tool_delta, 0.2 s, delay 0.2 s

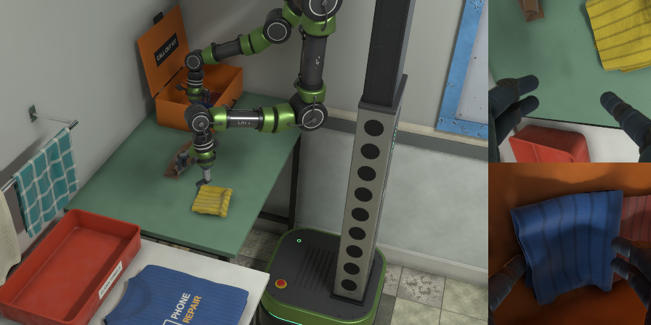R -162 1355 2143, 14 91 38, 31 -41 86, 83, tips 0 -51 146, 12 49 147, -12 49 147. L -161 1244 1575, -36 88 30, 68 47 -56, 62, tips 0 40 146, 12 -39 147, -12 -39 147. Base. Camera 1401, 1 60 80, 100 -1 0

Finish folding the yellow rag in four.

R500505488500500500507t500496500i500504499m500504500 L500500500500500500501t500500500i500500500m500500500
